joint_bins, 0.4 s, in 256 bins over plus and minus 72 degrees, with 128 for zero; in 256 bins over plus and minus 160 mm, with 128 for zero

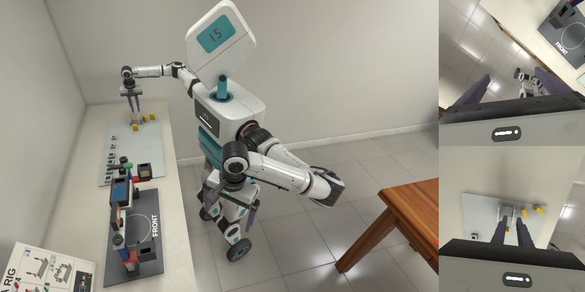R joints 117 102 -115 83 -96 92 -89, 291 -657 120, 0 0 -100, -95 32 0, 26. L joints 167 79 -134 111 -66 115 -119, 316 416 348, 0 0 -100, 48 -88 0, 128. Torso joints 398. Base. Camera 572 711 989, -43 -61 -67, -84 55 4

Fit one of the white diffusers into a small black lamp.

128 128 128 128 128 127 128 51 128 128 128 128 128 128 128 255 128 128 128 128
